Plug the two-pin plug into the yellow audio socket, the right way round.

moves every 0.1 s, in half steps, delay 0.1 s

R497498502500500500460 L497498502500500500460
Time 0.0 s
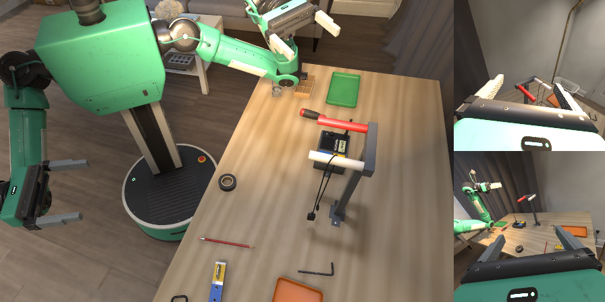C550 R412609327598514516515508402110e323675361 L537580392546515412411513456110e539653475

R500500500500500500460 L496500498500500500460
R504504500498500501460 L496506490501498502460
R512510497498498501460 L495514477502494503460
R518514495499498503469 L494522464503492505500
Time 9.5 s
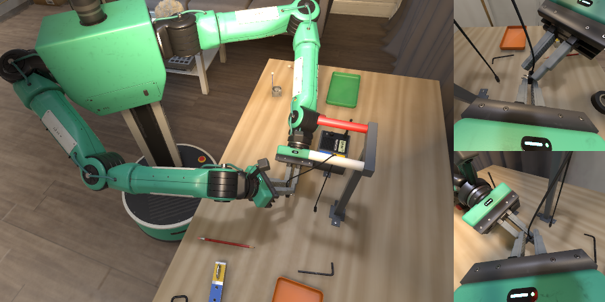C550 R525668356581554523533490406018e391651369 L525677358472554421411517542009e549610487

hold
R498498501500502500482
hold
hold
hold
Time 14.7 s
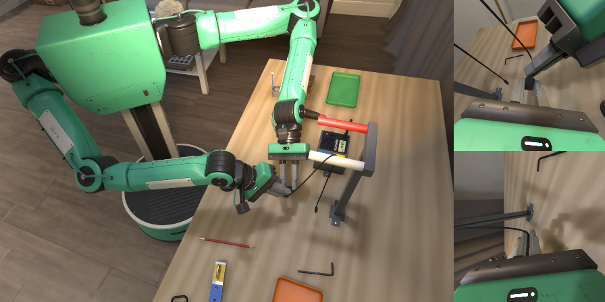C550 R524667350580559495441579485004e389650367 L525670356495563422412534533019e549609485

hold
hold
R498496501502500499520
hold
hold
R497498502
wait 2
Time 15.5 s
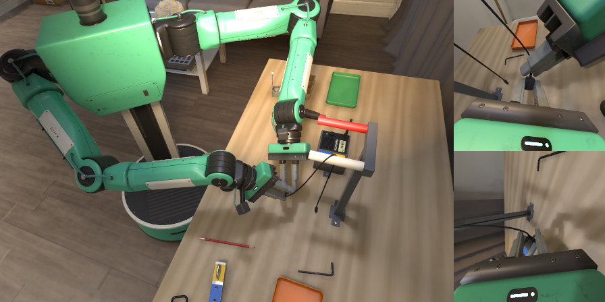C550 R524667350581559496441579485024e389651367 L525670356495563422412534533019e549609485

R494494502 L500498504
R488490503 L505498511503500501500
R478484502 L512500523506500501500
R467478500 L520502535506500501500
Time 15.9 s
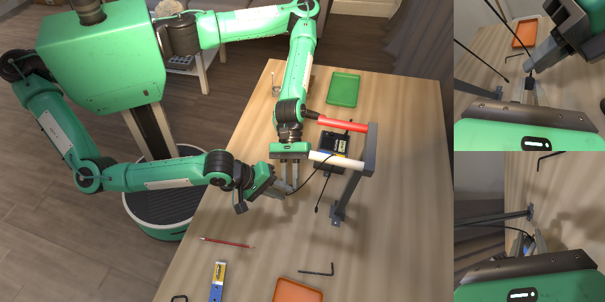C550 R522665350581559496441579485024e387651365 L526670358494564424412532534019e549609488

R457470496 L529506550508500502500
R452466495 L539508565513498501500
R449466494 L547508570515498502500
R454470494 L554508570517498504500
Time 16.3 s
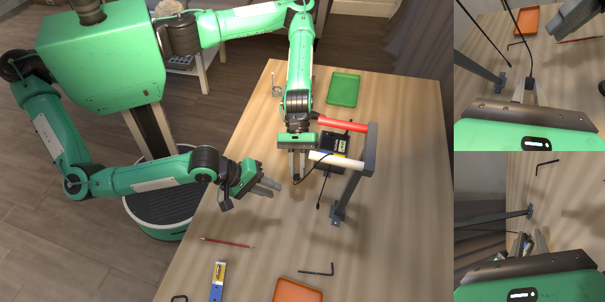C550 R512659349581559495441579485024e378652360 L535672371494570429411528535019e546609500

R464476495 L560508564519498504500
R476482496 L564508559524498504500
R486488497 L570508550528496503500
L576508542533496503500
